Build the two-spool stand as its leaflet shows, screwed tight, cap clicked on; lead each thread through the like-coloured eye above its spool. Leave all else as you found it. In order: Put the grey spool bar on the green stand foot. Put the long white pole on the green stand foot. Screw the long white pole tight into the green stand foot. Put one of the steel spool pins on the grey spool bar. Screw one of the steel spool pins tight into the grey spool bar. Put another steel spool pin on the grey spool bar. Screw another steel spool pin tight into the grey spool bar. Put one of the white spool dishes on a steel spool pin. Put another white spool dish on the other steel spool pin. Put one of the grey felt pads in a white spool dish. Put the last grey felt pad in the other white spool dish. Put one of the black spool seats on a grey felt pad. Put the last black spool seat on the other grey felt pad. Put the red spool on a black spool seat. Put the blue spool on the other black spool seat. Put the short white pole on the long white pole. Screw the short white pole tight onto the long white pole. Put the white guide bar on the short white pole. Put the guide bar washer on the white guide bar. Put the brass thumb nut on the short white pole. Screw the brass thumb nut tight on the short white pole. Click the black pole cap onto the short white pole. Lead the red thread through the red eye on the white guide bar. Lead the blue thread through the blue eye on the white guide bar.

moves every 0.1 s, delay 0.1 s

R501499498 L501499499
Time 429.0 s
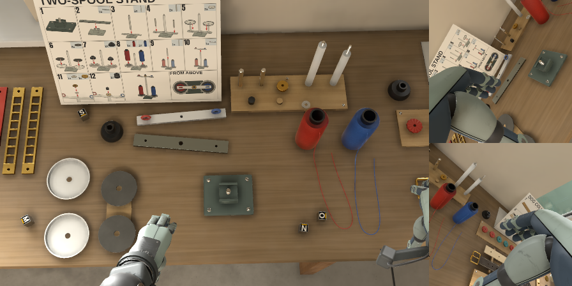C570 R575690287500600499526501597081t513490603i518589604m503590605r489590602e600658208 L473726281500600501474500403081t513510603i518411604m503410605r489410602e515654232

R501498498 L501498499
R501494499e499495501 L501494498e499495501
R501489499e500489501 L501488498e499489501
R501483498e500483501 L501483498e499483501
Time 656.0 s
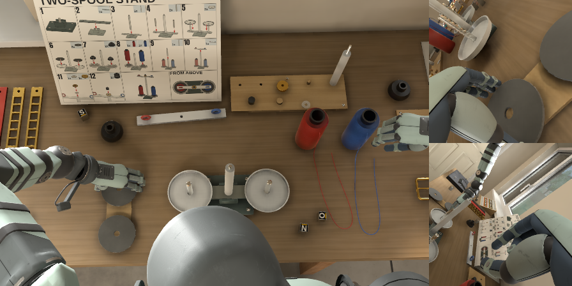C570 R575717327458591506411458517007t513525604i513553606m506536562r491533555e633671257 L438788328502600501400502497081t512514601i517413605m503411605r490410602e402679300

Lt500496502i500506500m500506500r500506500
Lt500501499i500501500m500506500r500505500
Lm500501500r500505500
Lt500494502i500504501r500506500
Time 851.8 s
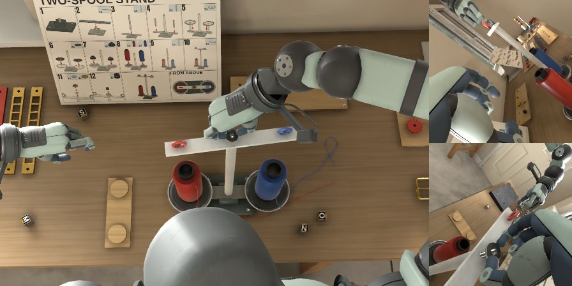C570 R504694324501600499402501481008t514523591i515552592m506537559r492534552e589627301 L434716325541590511412543479023t514486591i514436591m505464562r492466555e379672251

R502504499
R501504499
R501504499
R501504499
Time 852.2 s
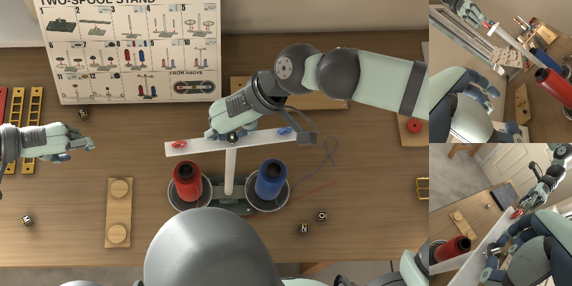C570 R504696324501600499402501481008t514523591i515552592m506537559r492534552e589627302 L434716325541590511412543479023t514486591i514436591m505464562r492466555e379672251

R501504499
R501505498
R502505498
R502503499
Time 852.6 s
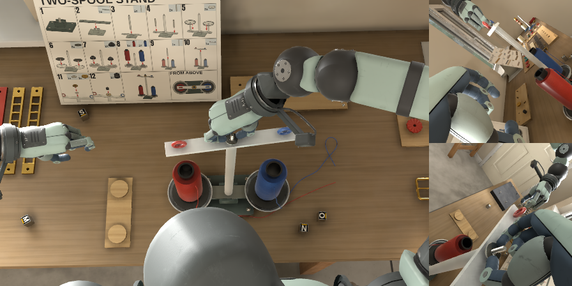C570 R504698324501600499402501481008t514523591i515552592m506537559r492534552e589628303 L434716325541590511412543479023t514486591i514436591m505464562r492466555e379672251

hold
R501500499
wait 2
Ri500499500
Rt499500500i500499500
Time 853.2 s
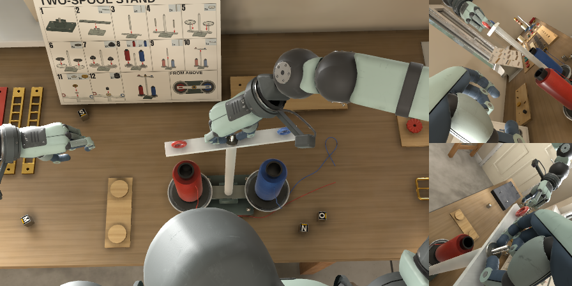C570 R504699323501600499402501481008t514524591i515552592m506537559r492534552e589628303 L434716325541590511412543479023t514486591i514436591m505464562r492466555e379672251

Rt500499500i500501500
hold
Rt500498500i500502500
Rt500498500i500502500
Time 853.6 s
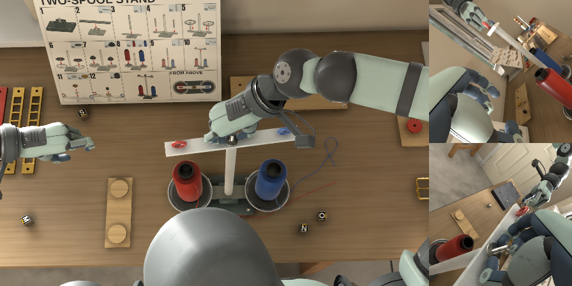C570 R504699324501600499402501481010t514523591i515553592m506537559r492534552e589628303 L434716325541590511412543479023t514486591i514436591m505464562r492466555e379672251

Rt499495501i499506500
Rt499493500i498511500m500500502r500500502
Rt500495500i498512499m500500503r500500503
Rt500498499i498509499
Rm500500502
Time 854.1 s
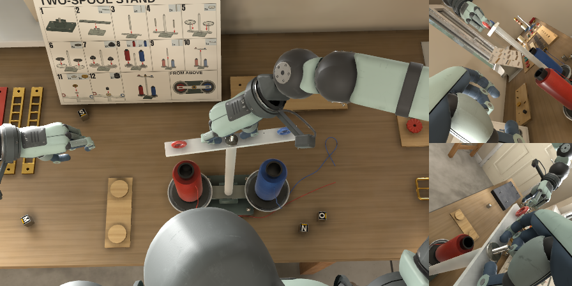C570 R504699323501600499402501481021t513516591i514562592m506537560r492534553e589628303 L434716325541590511412543479023t514486591i514436591m505464562r492466555e379672251

Ri500498500r500500501
Ri500496500
hold
hold
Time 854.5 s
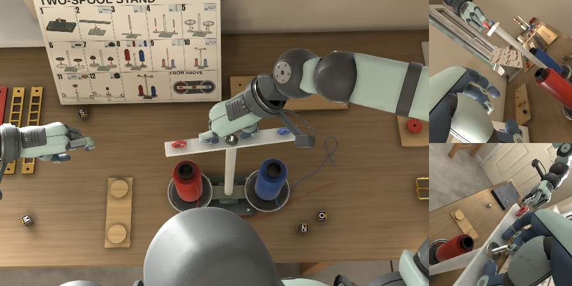C570 R504699324501600499402501481022t513516590i513564591m506537562r492534555e589628303 L434716325541590511412543479023t514486591i514436591m505464562r492466555e379672251

R501493499
R501485499
R501477499e502495495
R502474498
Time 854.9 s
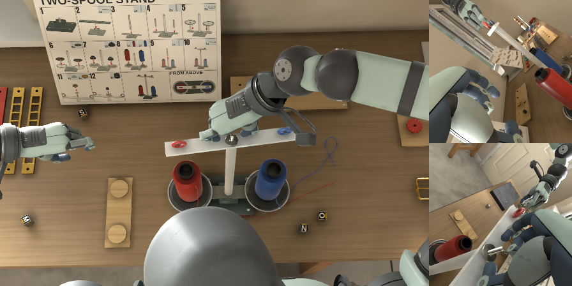C570 R504695324501600499402501481021t513516590i514563591m506537562r492534555e589627301 L434716325541590511412543479023t514486591i514436591m505464562r492466555e379672250

R502477498
R501484499
R501492499
R501497499
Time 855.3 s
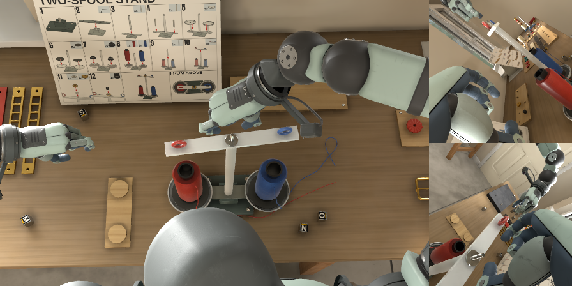C570 R504686324501600499402500481021t513516590i514563591m506537562r492534555e590625299 L434715325541590511412543479023t514486591i514436591m505464562r492466555e379672251

hold
hold
Ri500500501
Rt501499503i500503505m499500504
Rt501492511i501511512m499504520
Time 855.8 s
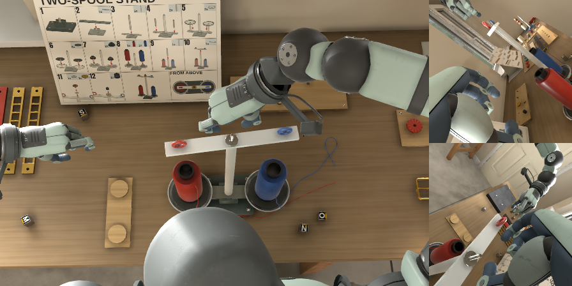C570 R504686324501600499402501481021t513516591i513563593m505537563r492534555e590624299 L434716325541590511412543479023t514486591i514436591m505464562r492466555e379672251

Rt500482513i503520512m499523537
Rt501476509i504521507m499544537
Rt499481503i504512502m500543523
Ri504504501m502530507
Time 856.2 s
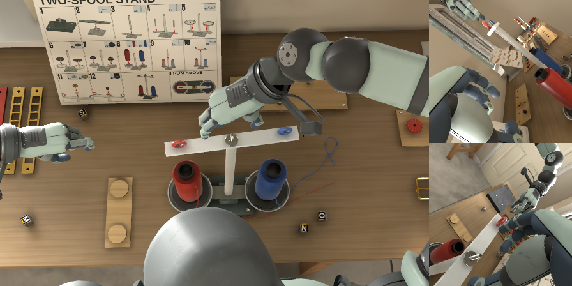C570 R504686324501600499402501481073t514494604i517586604m504573605r492534555e590624299 L434716325541590511412543479023t514486591i514436591m505464562r492466555e379672251

Ri503503500m502517501
Rm501509500
Rt499499500
hold
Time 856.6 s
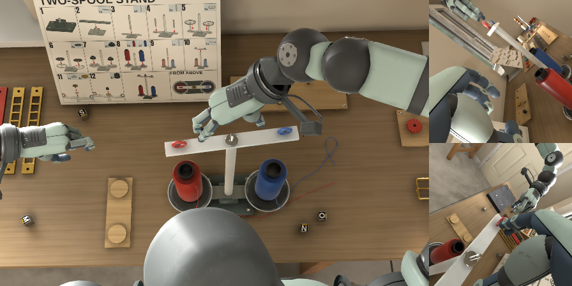C570 R504686324501600499402501481081t513490603i520589604m505589606r492534555e590624299 L434716325541590511412543479023t514486591i514436591m505464562r492466555e379672251

Rt500502501
R503504504500501500500t500509501i500496501m500496500
R506510511500504500500t500512501i500493501m500493500
R510517521500509500500t500510501i500490501m500490500
R514524531501512500500t500509500i500490500m500489500
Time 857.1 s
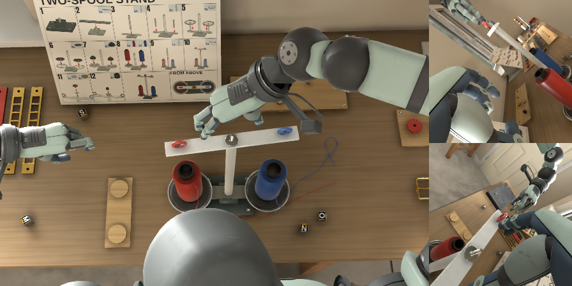C570 R505688326501600499401501483076t513497605i520585605m505586605r492534555e590625300 L434716325542590511412543479023t514486591i514436591m505464562r492466555e379672251

R516530537501514500500t500509500i500490500m500489500
R516532540500516501500t500510500i500490500m500489500
R515533540500517501500t500505500i500496500m500495500
R515534539500517500500t500504500i500496500m500495500
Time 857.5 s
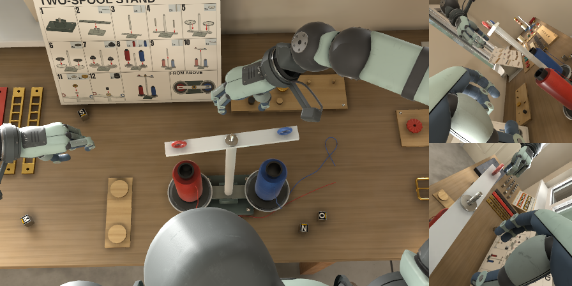C570 R511702343500600499400500507050t513509605i520571606m505571605r492534555e591633305 L434716325541590511412543479023t514486591i514436591m505464562r492466555e379672251

R514535539501517500500i500499500m500499500e496523516
R512535539501518500500m500499500r500500499e495525516
R512536538501518500500i500498500m500498500r500499500e492526516
R512537537500518500500t500502500i500499500
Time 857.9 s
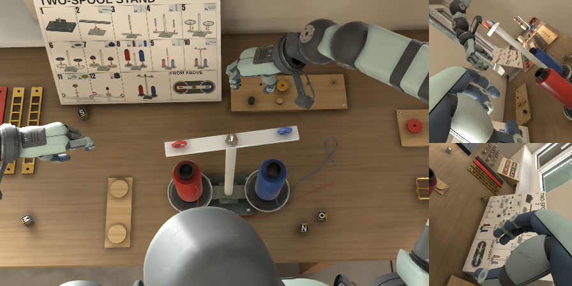C570 R516715358500600499404501529046t513511605i520569606m505569605r492534555e589640310 L434715325541590511412543479023t514486591i514436591m505464562r492466555e379672250

R512538535500518500500i500499500r500500499
R513539533501519500500t500501500r500500501
R516541530501519500500t500499500i500499500
R517543528501519500500r500500501
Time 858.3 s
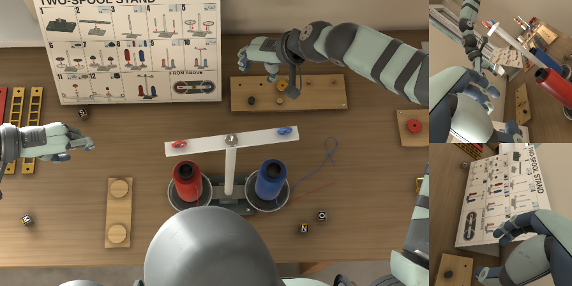C570 R521732374501600498415501553043t513513605i520568606m505568605r492534554e585651316 L434716325541590511412543479023t514486591i514436591m505464562r492466555e379672250

R519545525501519500500
R519545521501518501500
R521546518501518500500e493539505
R522547517500518500500
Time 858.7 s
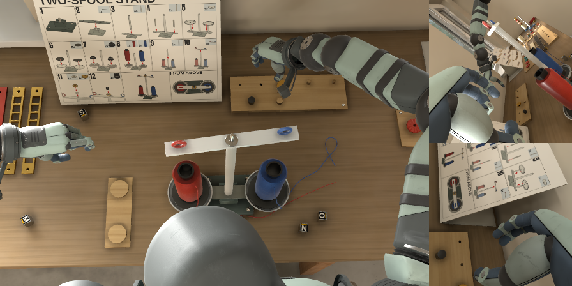C570 R528751385500600499433501574043t513512605i520568606m505567605r492534555e582664320 L434716325541590511412543479023t514486591i514436591m505464562r492466555e379672250

R522546516500518500500
R520543515501517500500
R516536512501514500500
R512525508501510500500
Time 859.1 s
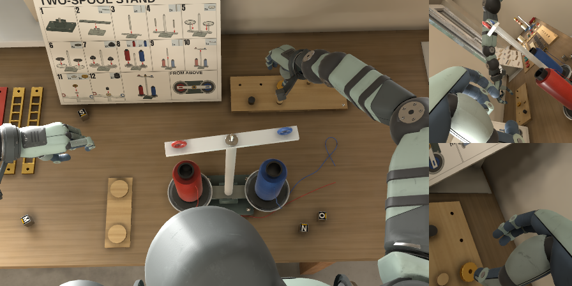C570 R537773393500600499456501590043t513512605i520568606m505567605r492534555e575684320 L434716325541590511412543479023t514486591i514436591m505464562r492466555e379672250

R507513504501506500500
R503505500
hold
hold
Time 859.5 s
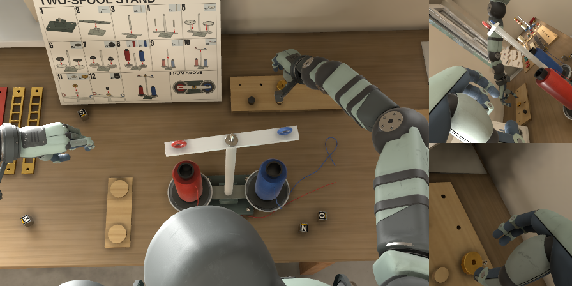C570 R539778395500600499463501593043t513512605i520568606m505567605r492534555e573687320 L434716325541590511412543479023t514486591i514436591m505464562r492466555e379672250

R502506498
R503514498
R503519497
R502518498
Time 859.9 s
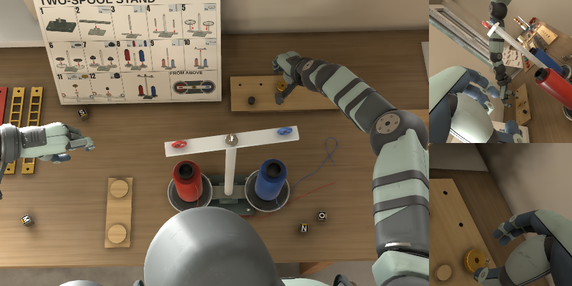C570 R540781394500600499463501593043t513512605i520568606m505567605r492534555e572690320 L434716325541590511412543479023t514486591i514436591m505464562r492466555e379672250

R502516498500501500500
R501512498
R501506498
R501502498
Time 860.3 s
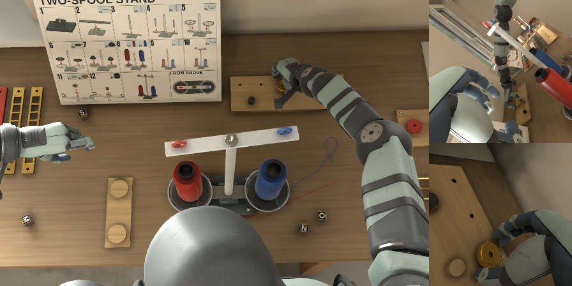C570 R540788394500600499464501593043t513512605i520568606m505567605r492534555e568696318 L434716325541590511412543479023t514486591i514436591m505464562r492466555e379672250

hold
Rt500502500i500498500m500498500
Rt500505500i500495500m500495500
Ri500495500m500495500
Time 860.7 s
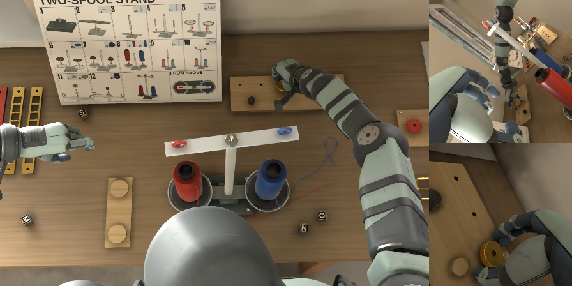C570 R540789394500600499464501593042t513512605i520567606m505567606r492534555e567697318 L434716325541590511412543479023t514486591i514436591m505464562r492466555e379672250

Rt500505500i500495500m500495500
Rt500504500i500494500m500495500
Rt500504500i500494500m500495500
Rt500504500i500494500m500494500
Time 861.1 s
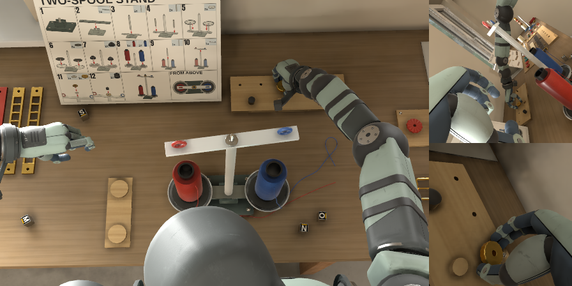C570 R540789394500600499464501593030t513518605i520560606m505560606r492534555e567697318 L434716325541590511412543479023t514486591i514436591m505464562r492466555e379672250

Rt500505500i500494500m500494500
Rt500500499i500499500m500494500
Rt500504499i500497499m500498499
Rt501510498i499496498m500497498r500500498
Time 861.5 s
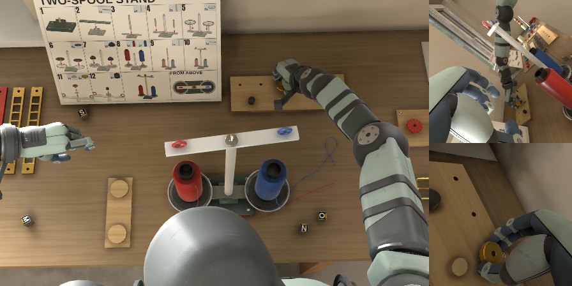C570 R540789394500600499464501593025t513518605i520556606m505555606r492534555e567697318 L434716325541590511412543479023t514486591i514436591m505464562r492466555e379672250

Rt501516496i499494498m500496497
Rm500495498r500500497
Rt501514497i499493499
Ri499492498m500494498r500500498
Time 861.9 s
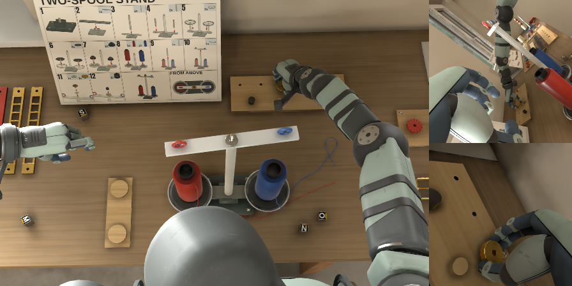C570 R540789394500600499464501593023t513521604i520557605m505556605r492534553e567697318 L434716325541590511412543479023t514486591i514436591m505464562r492466555e379672250

Rr500500498
Rr500500498
hold
Rr500500498
